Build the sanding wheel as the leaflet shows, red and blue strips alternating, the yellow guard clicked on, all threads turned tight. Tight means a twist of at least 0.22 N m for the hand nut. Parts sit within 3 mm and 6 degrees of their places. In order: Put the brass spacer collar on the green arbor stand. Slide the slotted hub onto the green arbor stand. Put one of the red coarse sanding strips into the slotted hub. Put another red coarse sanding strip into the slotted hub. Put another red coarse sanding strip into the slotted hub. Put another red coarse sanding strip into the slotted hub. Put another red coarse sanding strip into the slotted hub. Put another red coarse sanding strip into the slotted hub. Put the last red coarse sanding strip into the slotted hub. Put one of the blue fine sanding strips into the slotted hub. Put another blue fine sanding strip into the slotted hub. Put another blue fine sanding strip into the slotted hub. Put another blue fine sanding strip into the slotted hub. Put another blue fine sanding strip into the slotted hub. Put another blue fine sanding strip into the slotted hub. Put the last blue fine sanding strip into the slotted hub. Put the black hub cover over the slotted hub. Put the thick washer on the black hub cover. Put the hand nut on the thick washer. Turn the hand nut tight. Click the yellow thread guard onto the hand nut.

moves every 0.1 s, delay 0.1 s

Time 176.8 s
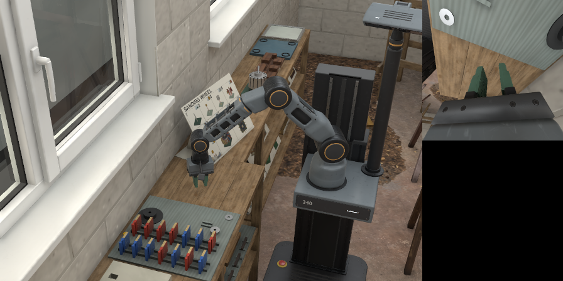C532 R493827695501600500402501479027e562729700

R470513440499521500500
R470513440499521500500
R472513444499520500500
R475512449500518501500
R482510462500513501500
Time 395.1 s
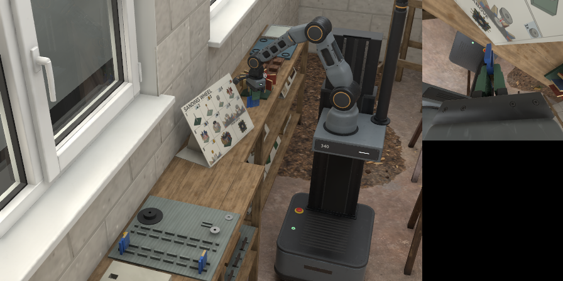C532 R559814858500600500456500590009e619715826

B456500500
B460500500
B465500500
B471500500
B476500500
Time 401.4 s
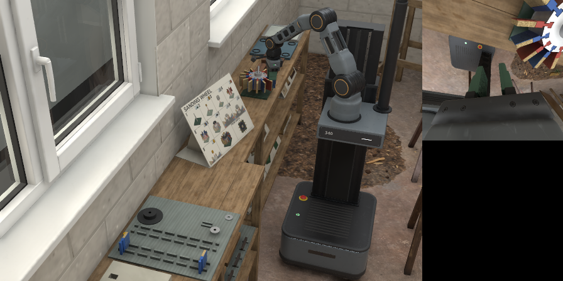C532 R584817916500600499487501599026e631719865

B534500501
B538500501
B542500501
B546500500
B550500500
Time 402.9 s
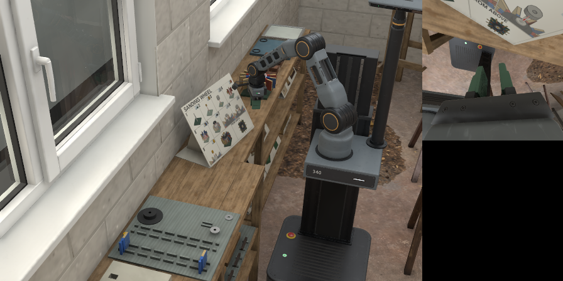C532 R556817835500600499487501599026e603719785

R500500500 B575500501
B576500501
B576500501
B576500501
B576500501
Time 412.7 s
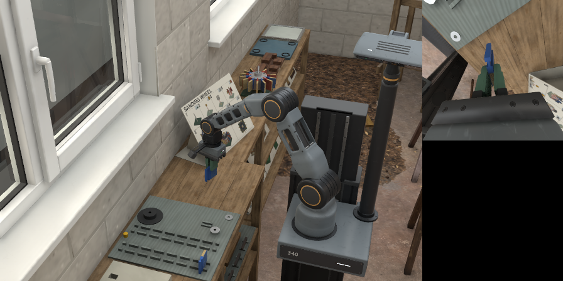C532 R507814710500600500422500562009e561718662

B436500499
B433500499
B432500499
B429500499
B428500499
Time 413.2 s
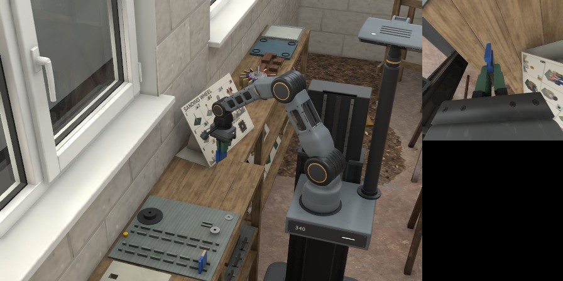C532 R518814744500600500422500562009e572718695

B426500498
B426500498
B424500498
B424500499
B424500499
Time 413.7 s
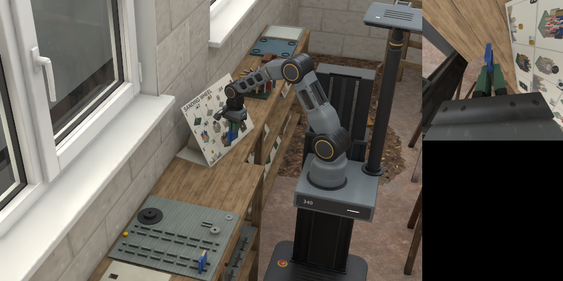C532 R532814783500600500422500563009e585718733

B424500499
B425500498
B425500498
B426500498
B426500499
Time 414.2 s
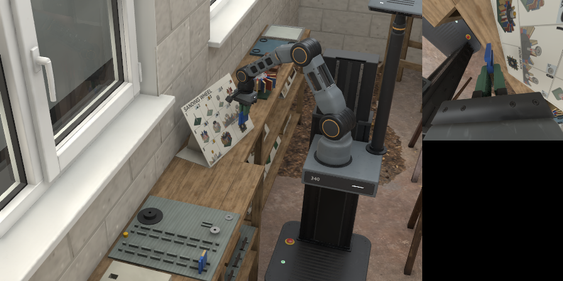C532 R545814822500600500422500563009e598718772

B428500499
B430500499
B432500499
B434500499
B436500498
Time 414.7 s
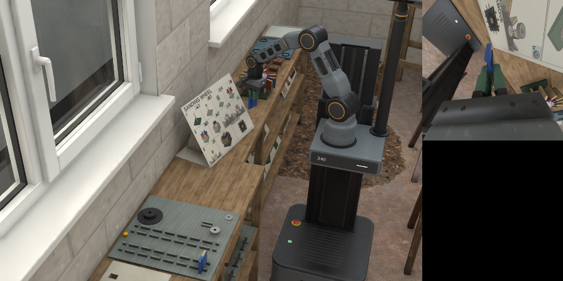C532 R558814858500600500423500563009e611718809

B438500498
B443500499
B446500499
B449500499
B452500499
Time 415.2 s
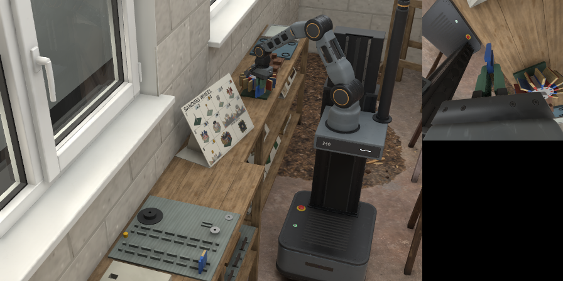C532 R568814888500600500423500564009e622718839

B456500499
B460500499
B464500500
B468500500
B473500500
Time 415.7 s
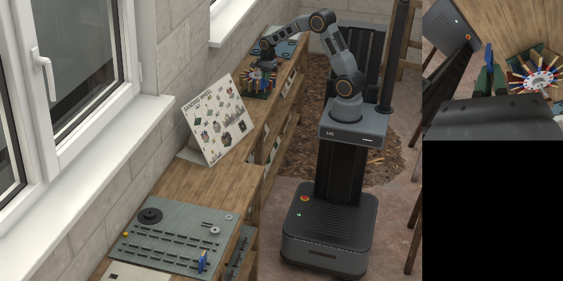C532 R576814909500600500423500564009e629718861

B477500499
B482500500
B486500500
B491500500
B495500500
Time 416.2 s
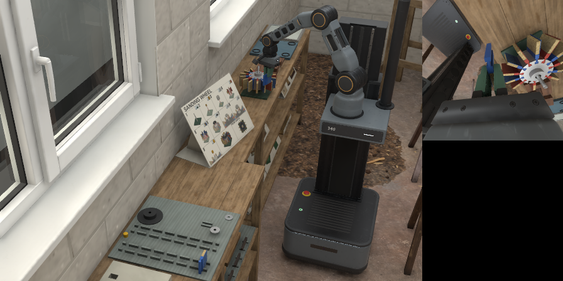C532 R580814919500600500423500564009e633718872

hold
hold
R500500501
R503500510500502500500
R506499522500504500500
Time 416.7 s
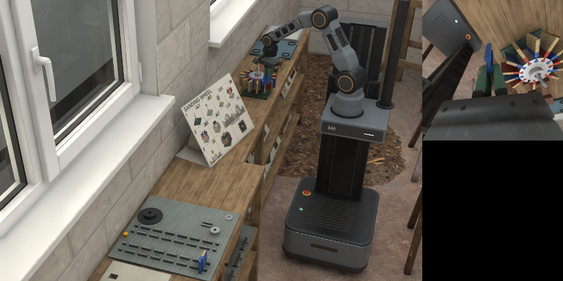C532 R580814920500600500423500564009e634718873

R510499537500507499500
R513499548500510499500
R513501556501511499500
R512503559501512499500
R509506557501512499500
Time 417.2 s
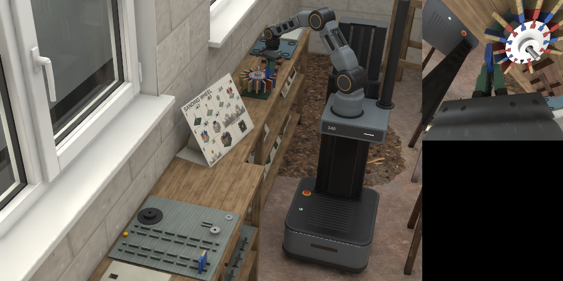C532 R586814944501600500435501576009e633724884

R505508551501511500500
R499507537501508501500
R494506523500505502500
R495503511500503502500
hold
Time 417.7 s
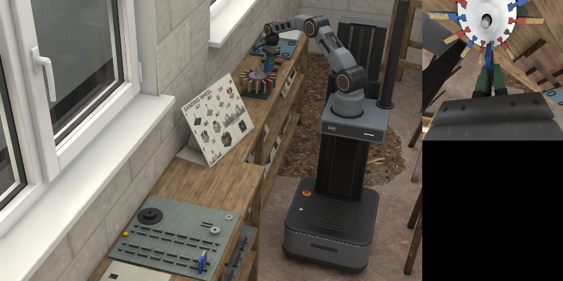C532 R586817964500600499447501585009e631739898

hold
R500500500
R500501500
R500505500
R499511499
R499520500
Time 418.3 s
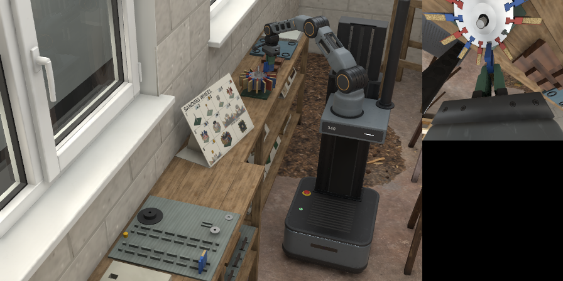C532 R586818965499600499448500585009e631740899

R500526500
R502527497500504500500
R503524494500509500500
R505517487500519500500
R506511482500527500500
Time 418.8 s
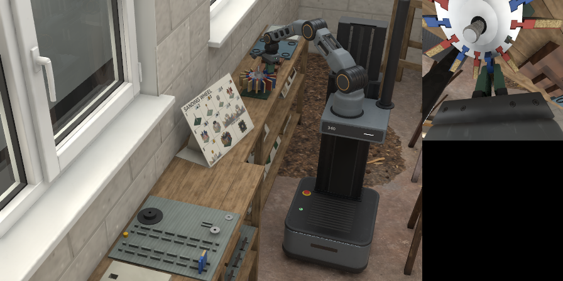C532 R586831964500600499453500588009e629744901

R505504482500525500500
R503501486499519500510
R501501492499511500505
R501502497
hold
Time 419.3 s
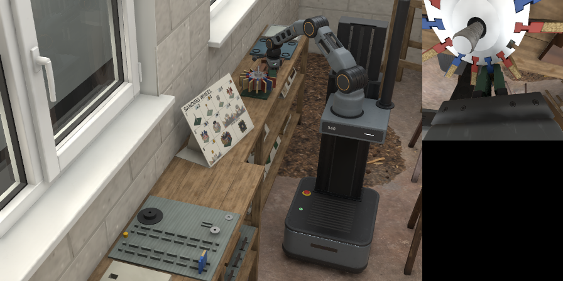C532 R589834956500600500489500599009e630739898

R500501500
hold
hold
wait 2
R500490500
R500481496500499500512
